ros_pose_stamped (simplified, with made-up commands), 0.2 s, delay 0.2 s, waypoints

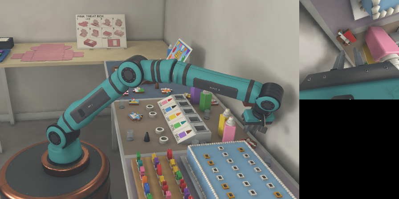R 784 -584 69, 11 45 -89, -97 24 0, 27. Base. Camera -8 -1494 710, 32 85 -41, 94 -34 2
pose: {position: {x: 0.7844, y: -0.5841, z: 0.0688}, orientation: {x: -0.598, y: 0.765, z: 0.147, w: 0.187}}
gripper: {position: 0.0271}
base: {forward: 0.0000, left: 0.0000, turn_left: 0.000}

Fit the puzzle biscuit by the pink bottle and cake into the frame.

pose: {position: {x: 0.7851, y: -0.5855, z: 0.0455}, orientation: {x: -0.598, y: 0.765, z: 0.147, w: 0.187}}
base: {forward: -0.0001, left: -0.0001, turn_left: -0.001}
